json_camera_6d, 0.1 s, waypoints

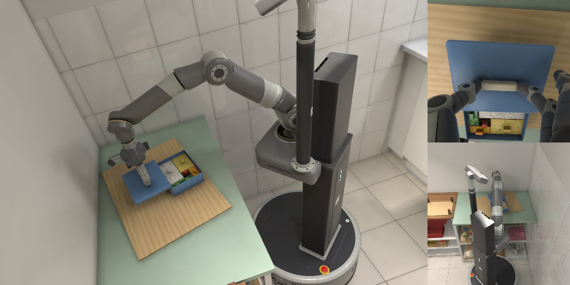R -293 140 1327, 16 75 64, -49 -50 71, 64, tips 0 -44 176, 30 105 171, 0 43 177, -30 105 171. Base. Camera 1019, -16 -75 -64
{"arm": {"position": [-0.293, 0.140, 1.327], "rotation": [-0.856, 0.427, -0.292, -0.492, -0.499, 0.714], "gripper": 0.064, "thumb": [0.000, -0.044, 0.176], "index": [0.030, 0.105, 0.171], "middle": [0.000, 0.043, 0.177], "ring": [-0.030, 0.105, 0.171]}, "base": [0.000, 0.000, 0.000]}

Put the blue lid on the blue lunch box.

{"arm": {"position": [-0.205, 0.093, 1.355], "rotation": [-0.855, 0.429, -0.291, -0.492, -0.497, 0.715], "gripper": 0.050, "thumb": [0.000, -0.023, 0.172], "index": [0.030, 0.097, 0.176], "middle": [0.000, 0.013, 0.170], "ring": [-0.030, 0.098, 0.175]}, "base": [0.000, 0.000, 0.000]}
